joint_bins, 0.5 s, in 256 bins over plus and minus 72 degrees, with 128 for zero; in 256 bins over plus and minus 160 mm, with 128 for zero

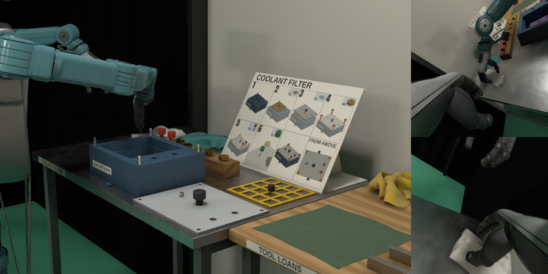R joints 84 3 -85 52 88 -48 -19, 609 59 51, 0 2 -100, 47 88 1, 48, tips 15 16 124, 21 78 126, 4 79 125. L joints 94 58 -82 108 82 -59 11, 529 209 172, 0 0 -100, -76 65 0, 47, tips 15 -16 124, 21 -78 125, 4 -79 126. Torso joints 277. Base. Camera -447 -1663 511, 60 76 -24, 79 -62 0

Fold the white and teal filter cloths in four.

127 128 128 127 127 129 128 122 128 129 128 128 127 128 128 127 128 128 128 128 128 128 128 128 126 128 128 128 128 128 128 128 128 128 128 128 128 128
